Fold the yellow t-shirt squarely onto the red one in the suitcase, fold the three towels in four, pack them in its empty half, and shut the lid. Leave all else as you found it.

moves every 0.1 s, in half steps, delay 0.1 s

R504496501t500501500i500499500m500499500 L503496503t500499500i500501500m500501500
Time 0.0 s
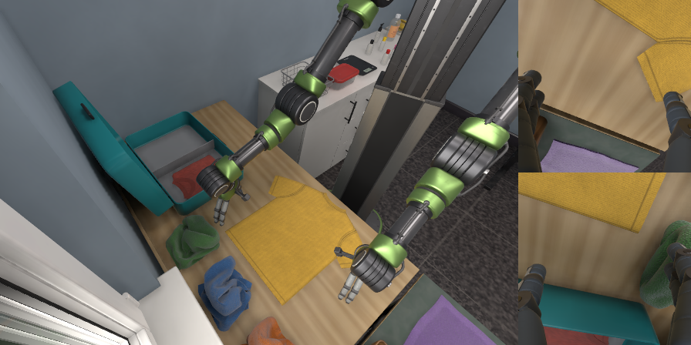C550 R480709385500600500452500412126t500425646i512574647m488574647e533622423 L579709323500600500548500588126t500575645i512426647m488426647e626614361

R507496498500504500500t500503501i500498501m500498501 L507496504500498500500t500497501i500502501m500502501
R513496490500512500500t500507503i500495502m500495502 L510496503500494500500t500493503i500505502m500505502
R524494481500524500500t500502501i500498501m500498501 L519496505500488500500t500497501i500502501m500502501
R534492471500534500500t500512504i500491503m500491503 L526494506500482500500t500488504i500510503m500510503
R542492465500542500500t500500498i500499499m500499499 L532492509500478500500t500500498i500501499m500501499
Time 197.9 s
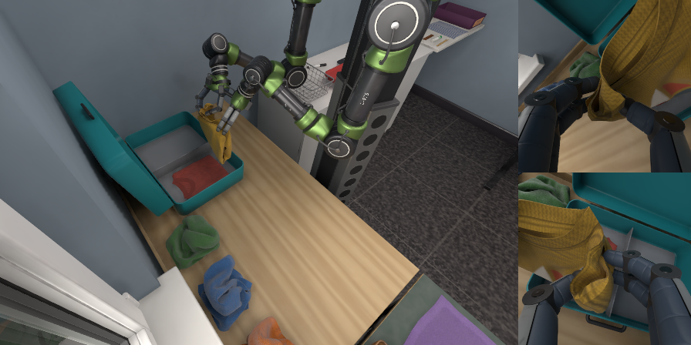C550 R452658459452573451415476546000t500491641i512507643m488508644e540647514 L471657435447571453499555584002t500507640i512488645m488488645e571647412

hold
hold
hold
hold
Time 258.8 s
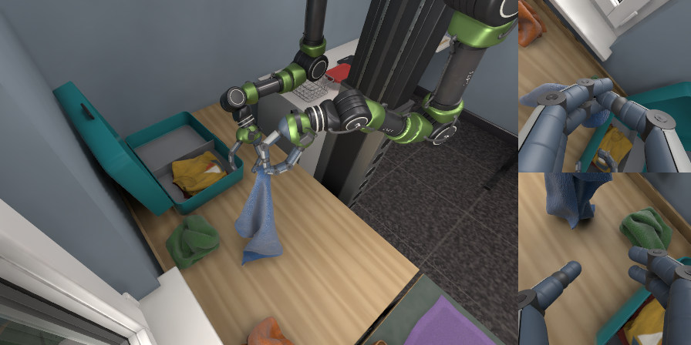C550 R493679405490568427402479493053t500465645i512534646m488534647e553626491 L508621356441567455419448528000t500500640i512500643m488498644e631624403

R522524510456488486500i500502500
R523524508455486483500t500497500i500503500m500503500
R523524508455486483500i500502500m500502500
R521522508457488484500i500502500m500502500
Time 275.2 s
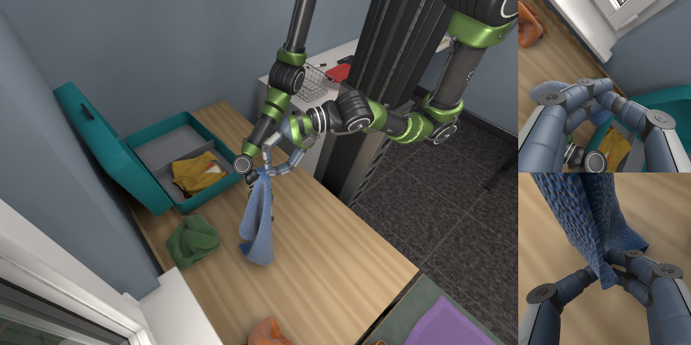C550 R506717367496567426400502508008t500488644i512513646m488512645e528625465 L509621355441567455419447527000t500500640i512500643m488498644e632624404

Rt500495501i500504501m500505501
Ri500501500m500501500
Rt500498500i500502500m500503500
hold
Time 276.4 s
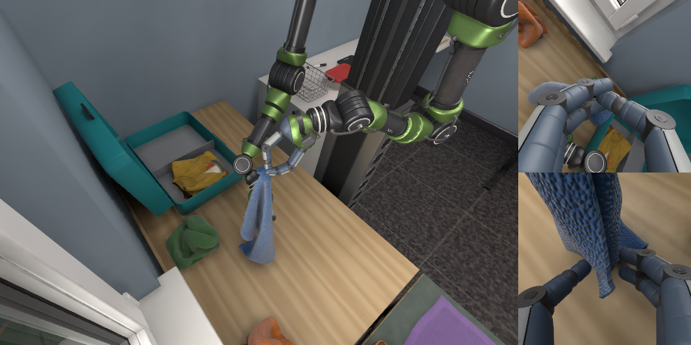C550 R506717367496567426400502508029t500477646i512523647m488522647e528625465 L509621355441567455419447527000t500500640i512500643m488498644e632624404

hold
hold
hold
hold
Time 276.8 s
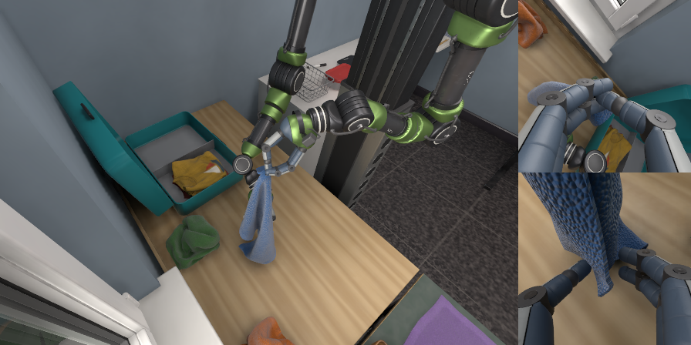C550 R506717367496567426400502508029t500477646i512523647m488522647e528625465 L509621355441567455419447527000t500500640i512500643m488498644e632624404

hold
hold
hold
hold
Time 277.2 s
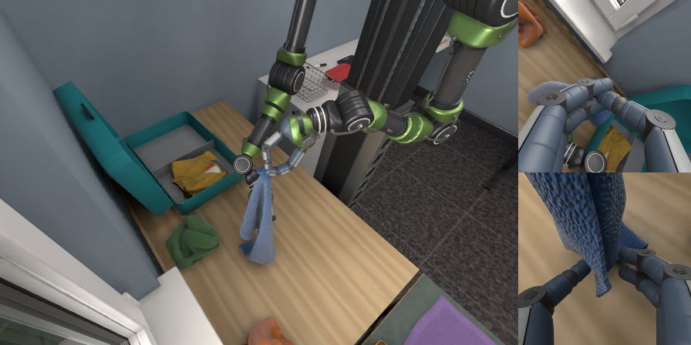C550 R506717367496567426400502508029t500477646i512523647m488522647e528625465 L509621355441567455419447527000t500500640i512500643m488498644e632624404

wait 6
R501498502
R502496507i500499500
R501494511
R503492513
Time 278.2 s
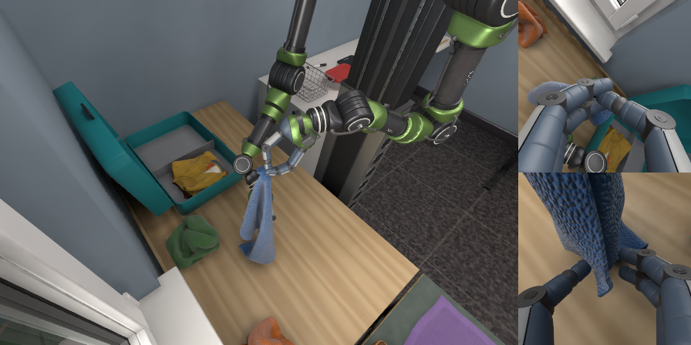C550 R506717368496567426400502508029t500477646i512523647m488522647e529625465 L509621355441567455419447527000t500500640i512500643m488498644e632624404

R502490515
R504490516
R503492513
R501494511
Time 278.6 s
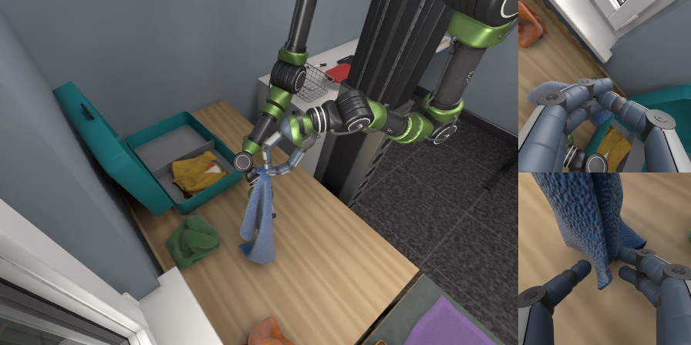C550 R506716370496567426400503508029t500477646i512522647m488522647e530626468 L509621355441567455419447527000t500500640i512500643m488498644e632624404

hold
hold
R501498502
hold
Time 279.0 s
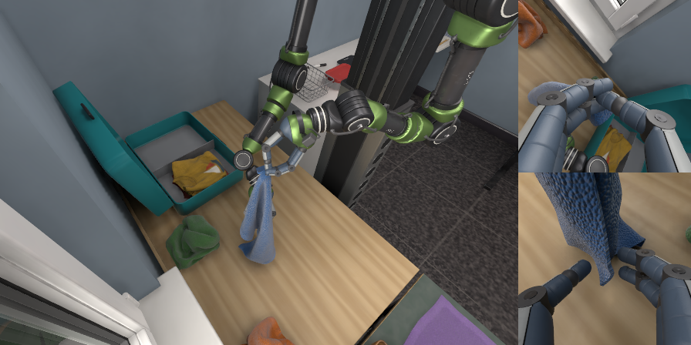C550 R506715371496567426400502508029t500477646i512522647m488522647e531626469 L509621355441567455419447527000t500500640i512500643m488498644e632624404

hold
Rt500504500i500496500m500496500
Rt500507498i500495499m500495499
Rt500503500i500497500m500496500
Rt500508497i500494498m500494498
Rt500502500i500496500m500496500
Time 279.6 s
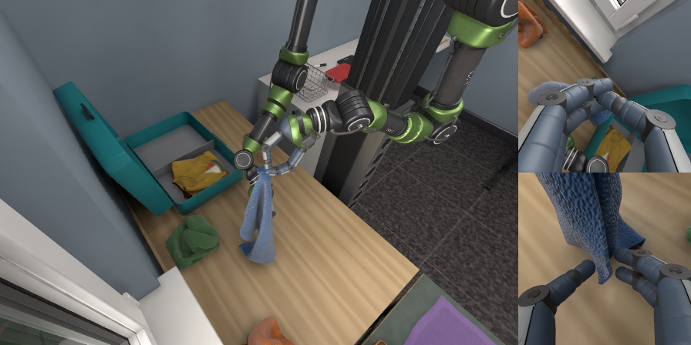C550 R506715371496567426400502508019t500482645i512518646m488518647e531626469 L509621355441567455419447527000t500500640i512500643m488498644e632624404

Rt500506498i500495498m500495498
Rt500500502i500499501m500499501
Rt500506499i500496499m500495499
Rt500500501i500499501m500499501
Rt500504498i500497499m500497499
Rt500512494i500490496m500490496
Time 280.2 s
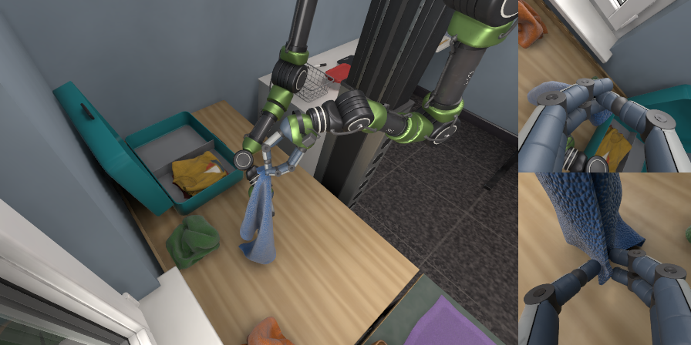C550 R506715371496567426400502508008t500488644i512513646m488513646e531626469 L509621355441567455419447527000t500500640i512500643m488498644e632624404

Rt500521489i500483493m500483493
Rt500522487i500482491m500482491
Rt500523486i500480491m500482491
Rt500523485i500480490m500482490
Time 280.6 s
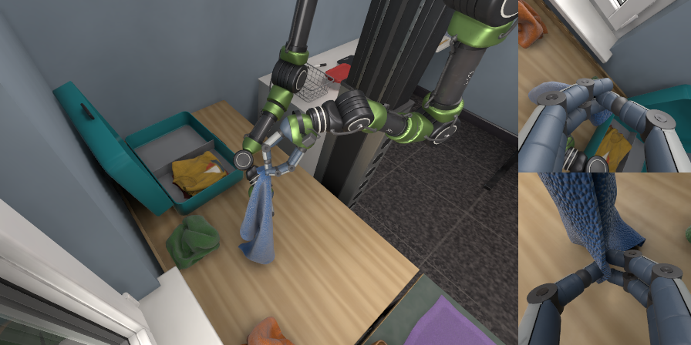C550 R506715371496567426400502508000t500494641i512509644m488506644e531626469 L509621355441567455419447527000t500500640i512500643m488498644e632624404

hold
Ri500480490m500482491
hold
Rt500523486
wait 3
R496490505501500502500 L507502496
R490480512502500507500 L511506489500498500500
R482466520505500512500 L521512477502496501500
R475456528505500518500 L527516470504496501500
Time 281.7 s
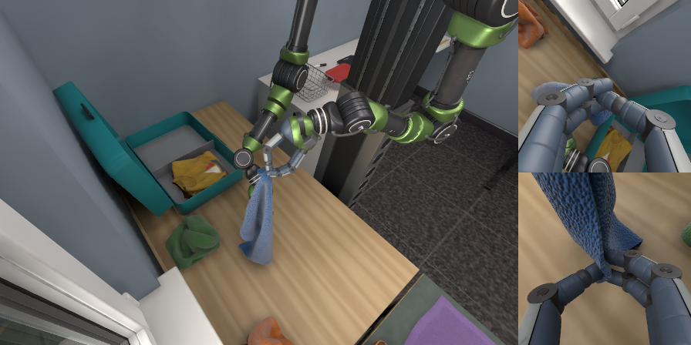C550 R505713372494568427400500508000t500494641i512509644m488506644e533626472 L510622353441567455419447526000t500500640i512500643m488498644e632623405

R472448534507500521500 L533520464505494504500
R469446535506500522500 L534520462505494504500
R475452530507500519500 L528518466505494504500
R479462523506500516500 L522514473504496501500
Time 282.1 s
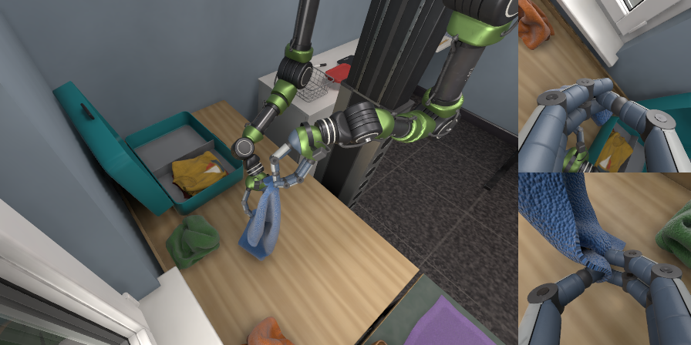C550 R500705377487570430401488507000t500494641i512509644m488506644e538627479 L515625347442568455419445522000t500500640i512500643m488498644e633622410

L515508483
R493488509
hold
hold
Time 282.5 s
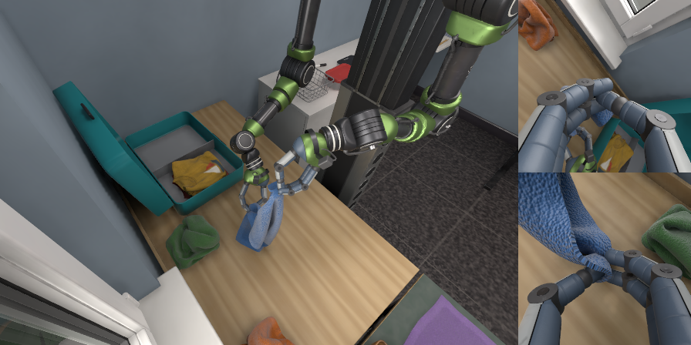C550 R498702379484570431402484507000t500494641i512509644m488506644e539627481 L517626345442568455419445521000t500500640i512500643m488498644e633622412

hold
hold
hold
hold
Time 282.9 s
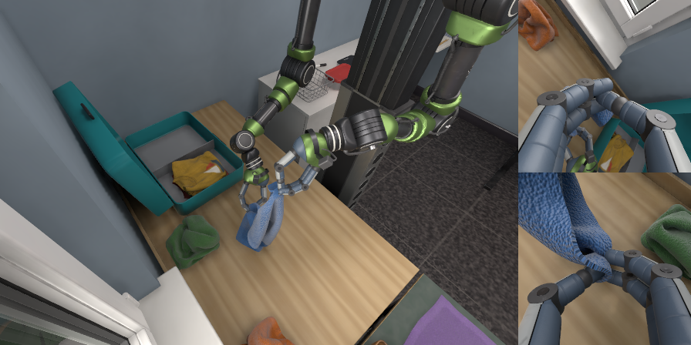C550 R498702379484570431402484507000t500494641i512509644m488506644e539627481 L517626345442568455419445521000t500500640i512500643m488498644e633622412

hold
hold
hold
hold
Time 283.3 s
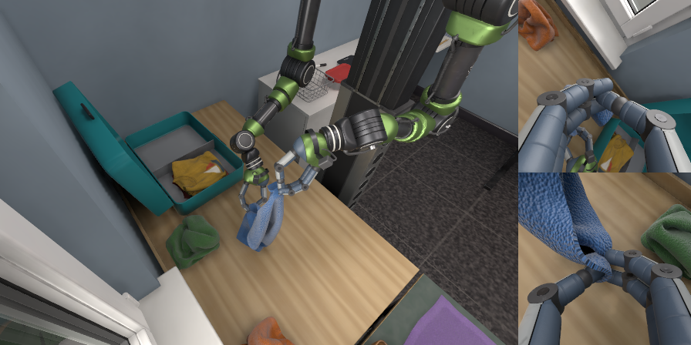C550 R498702379484570431402484507000t500494641i512509644m488506644e539627481 L517626345442568455419445521000t500500640i512500643m488498644e633622412

hold
hold
hold
hold
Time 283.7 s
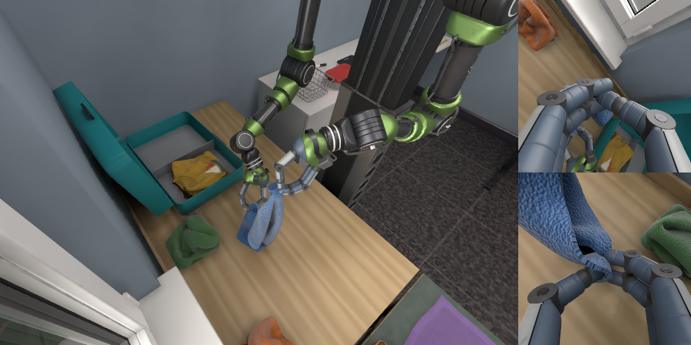C550 R498702379484570431402484507000t500494641i512509644m488506644e539627481 L517626345442568455419445521000t500500640i512500643m488498644e633622412

hold
hold
hold
hold
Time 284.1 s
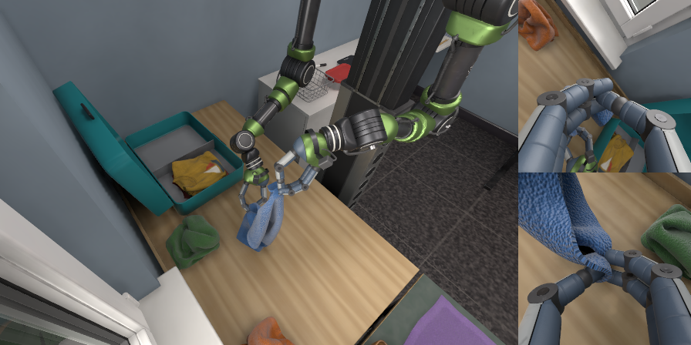C550 R498702379484570431402484507000t500494641i512509644m488506644e539627481 L517626345442568455419445521000t500500640i512500643m488498644e633622412

hold
hold
hold
hold
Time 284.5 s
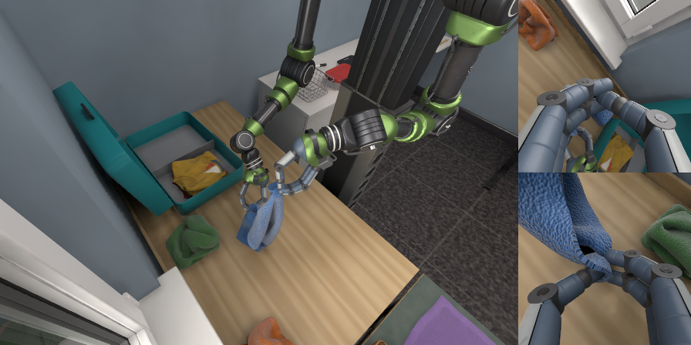C550 R498702379484570431402484507000t500494641i512509644m488506644e539627481 L517626345442568455419445521000t500500640i512500643m488498644e633622412

hold
hold
R497486503501500502500 L508504492502498501500
R494470507502500507500 L516512482
R489454509503500511500 L525518472504496501500
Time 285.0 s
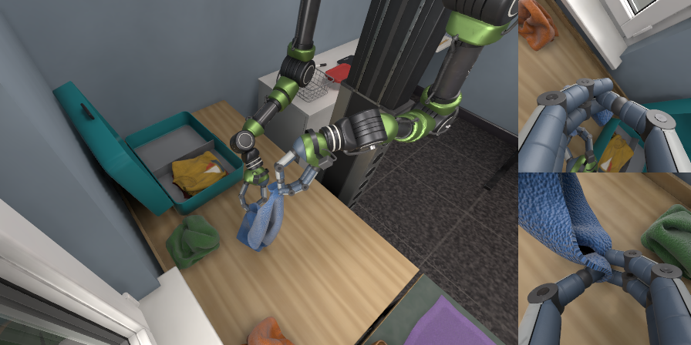C550 R498702379483570431402484507000t500494641i512509644m488506644e540627482 L517626344442568455419445520000t500500640i512500643m488498644e633622412

R486444513506498514500 L531522465503496503500
R486436515508498517500 L536526460505494504500
R483430516507498519500 L539528457506494502500
R483428516507500521500 L540530455506494502500
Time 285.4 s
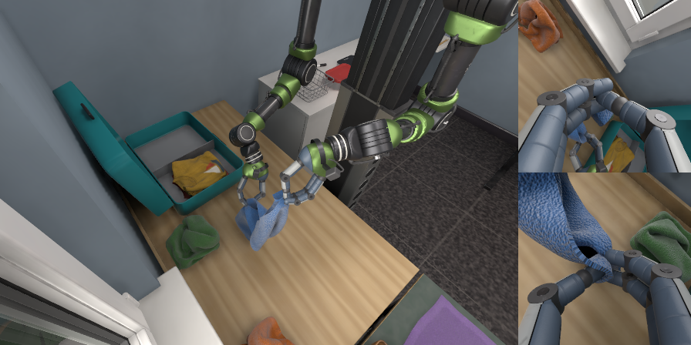C550 R496693381478571433403476506000t500494641i512509644m488506644e542627485 L522630339442569456419443517000t500500640i512500643m488498644e631622416

R484426514509502521500 L538530453506494502500
R484426512510502524500 L538532453506494502500
R485424510511504526500i500479489 L538530454506494500500
R487426509513504529500 L538532454506494500500
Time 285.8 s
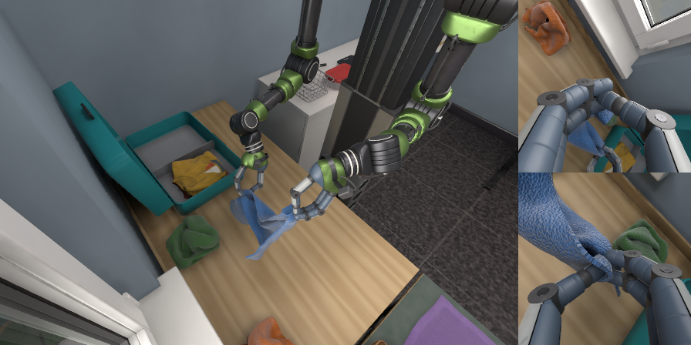C550 R493681383470571437407464505000t500494641i512509644m488506644e545627488 L527635331443570456420442512000t500500640i512500643m488498644e626622419

R487424509512504530500 L539532457506494500500
R488424507512504530500 L539534457506494500500
R487424509512504530500 L540532455506494500500
R487426509513504529500 L538532454507494498500
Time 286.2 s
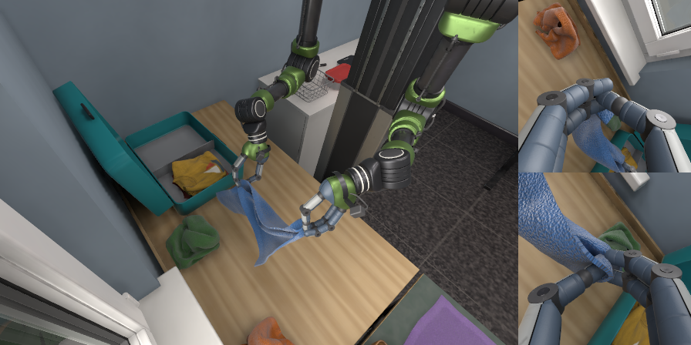C550 R490670384457569442414450503000t500494641i512509644m488506644e545627490 L533641324444571457419442508000t500500640i512500643m488498644e621623420

R487426509513504529500 L538534454507494498500
R488428507513506529500 L537532458506494500500
R490432506511506528500 L534530460506494500500
R490438506509504525500 L531526465
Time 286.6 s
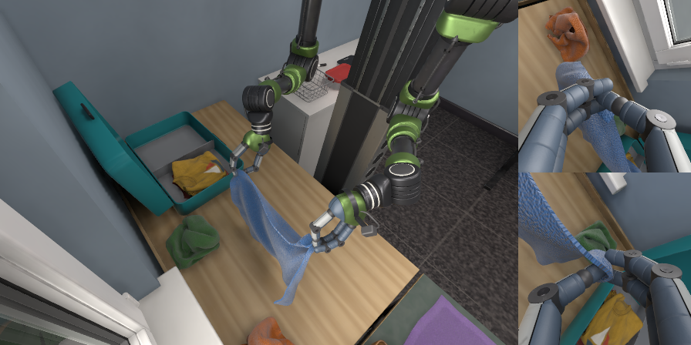C550 R488658385445566448423437501000t500495641i512509644m488506644e544627489 L539646317446573458419442503000t500500640i512500643m488498644e617624418

R492448506509502521500 L527522470504496499500
R495464505 L520514481
L511506491
hold
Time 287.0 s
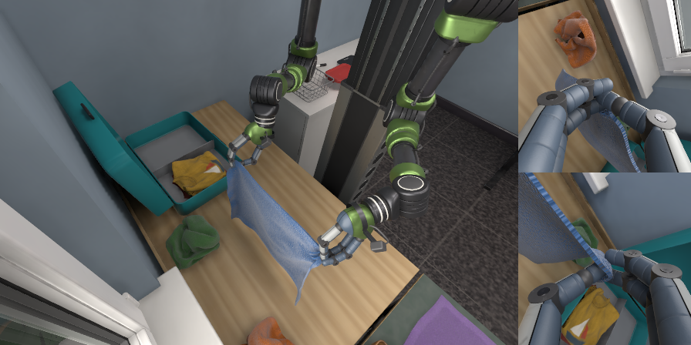C550 R486650386438562452430429499000t500495641i512509644m488506644e543627488 L543650312447574459419442500000t500500640i512500643m488498644e614625416

hold
hold
hold
hold
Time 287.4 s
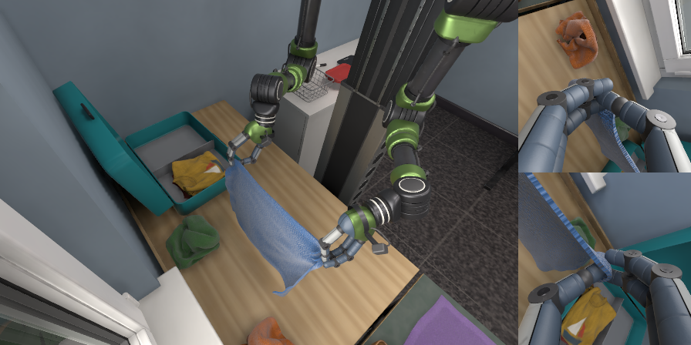C550 R486650386437562452430428499000t500495641i512509644m488506644e543627488 L543650312447574459419442500000t500500640i512500643m488498644e614625416

R501498502
hold
hold
hold
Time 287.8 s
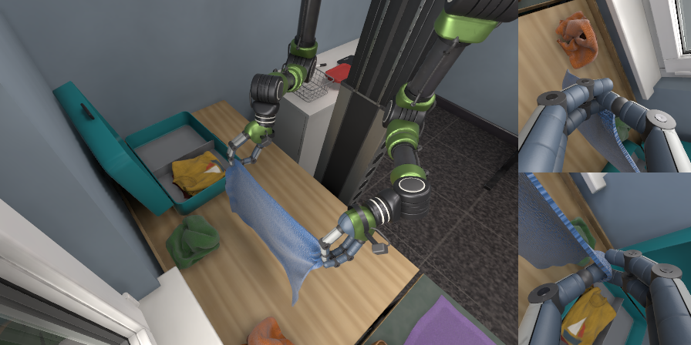C550 R486650386437562452430429499000t500495641i512509644m488506644e543627488 L543650312447574459419442500000t500500640i512500643m488498644e614625416

hold
hold
hold
hold
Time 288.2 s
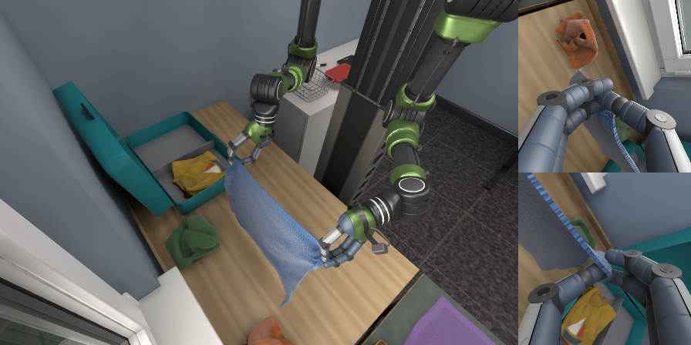C550 R486650386437562452430429499000t500495641i512509644m488506644e543627488 L543650312447574459419442500000t500500640i512500643m488498644e614625416

hold
hold
hold
hold
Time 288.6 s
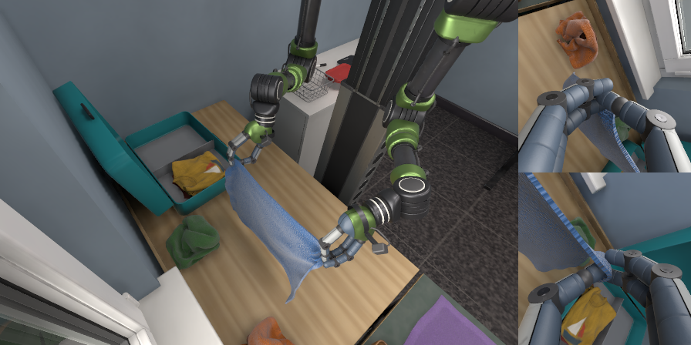C550 R486650386437562452430429499000t500495641i512509644m488506644e543627488 L543650312447574459419442500000t500500640i512500643m488498644e614625416

hold
hold
hold
hold
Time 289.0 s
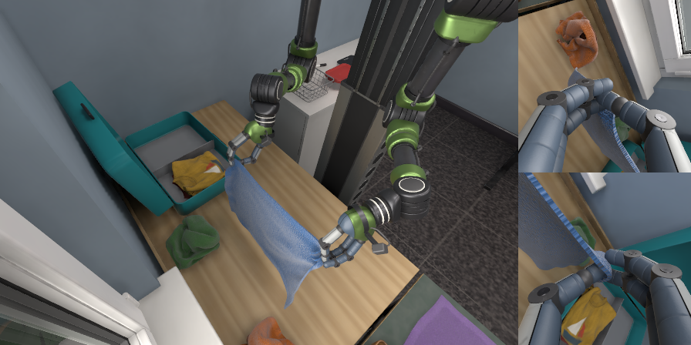C550 R486650386437562452430429499000t500495641i512509644m488506644e543627488 L543650312447574459419442500000t500500640i512500643m488498644e614625416

hold
hold
hold
hold
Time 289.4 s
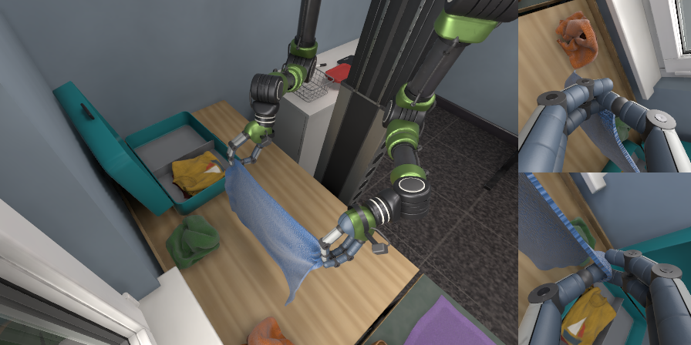C550 R486650386437562452430429499000t500495641i512509644m488506644e543627488 L543650312447574459419442500000t500500640i512500643m488498644e614625416

hold
hold
hold
hold
